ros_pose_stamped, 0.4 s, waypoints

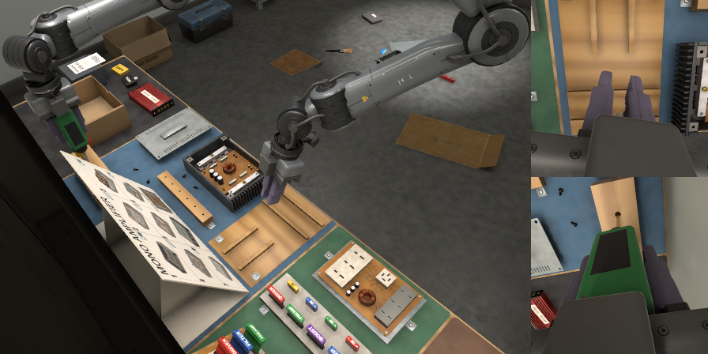R 532 -212 228, 0 2 -100, 100 -3 0, 46. L 276 209 133, 33 -7 -94, -20 -98 0, 17. Base. Camera 645 677 868, -40 -53 -75, -74 66 -7
right_pose: {position: {x: 0.5323, y: -0.2122, z: 0.2284}, orientation: {x: -0.716, y: -0.698, z: -0.006, w: 0.005}}
right_gripper: {position: 0.0462}
left_pose: {position: {x: 0.2759, y: 0.2089, z: 0.1331}, orientation: {x: 0.980, y: -0.097, z: 0.171, w: 0.016}}
left_gripper: {position: 0.0166}
base: {forward: 0.0000, left: 0.0000, turn_left: 0.000}

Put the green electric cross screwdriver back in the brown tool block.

right_pose: {position: {x: 0.5309, y: -0.2127, z: 0.1882}, orientation: {x: -0.716, y: -0.698, z: -0.007, w: 0.003}}
right_gripper: {position: 0.0367}
left_pose: {position: {x: 0.2760, y: 0.2087, z: 0.1331}, orientation: {x: 0.981, y: -0.096, z: 0.171, w: 0.016}}
base: {forward: 0.0000, left: -0.0001, turn_left: 0.000}
